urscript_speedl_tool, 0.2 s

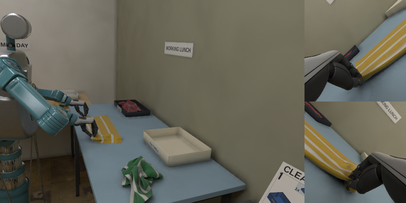R -303 518 1249, 37 92 15, 85 -40 34, 0, tips 16 33 124, 22 46 124, 7 47 125. L -448 519 1599, 37 92 15, -84 40 -35, 0, tips 14 -36 125, 20 -49 125, 5 -50 125. Base. Camera 551, 1 24 97, 100 -5 0

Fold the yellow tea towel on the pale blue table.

speedl(in_tool([0.011, -0.027, 0.006, -0.03, 0.00, 0.00]), a=5) # right
rq_move(255) # right
set_thumb([0.000, 0.000, 0.000]) # right
set_index([0.000, 0.000, 0.000]) # right
set_middle([0.000, 0.000, 0.000]) # right
speedl(in_tool([-0.010, 0.026, 0.007, 0.03, 0.01, 0.00]), a=5) # left
rq_move(254) # left
set_thumb([0.000, 0.000, 0.000]) # left
set_index([0.000, 0.000, 0.000]) # left
set_middle([0.000, 0.000, 0.000]) # left
set_base([0.000, 0.000, 0.00])
